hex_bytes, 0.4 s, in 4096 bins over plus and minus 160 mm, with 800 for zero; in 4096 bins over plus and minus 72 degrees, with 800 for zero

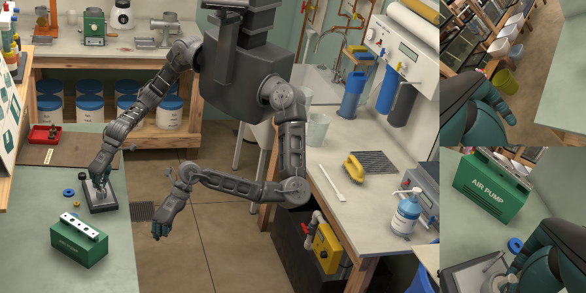R -312 1254 1576, -1 100 -1, -52 -1 -86, 2, tips 15 34 124, 16 58 126, 7 45 63, -10 43 55. L -51 1154 1233, 0 100 -1, 54 1 84, 16, tips 15 -25 124, 15 -69 126, 7 -43 74, -10 -40 66. Base. Camera 1342, 6 54 84, 99 -12 0

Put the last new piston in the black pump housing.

800800809800800800B6A7F165C8297DA99C82780180081C8007F3841800800800800800800D6E800800800800800800800800800800800800800800800
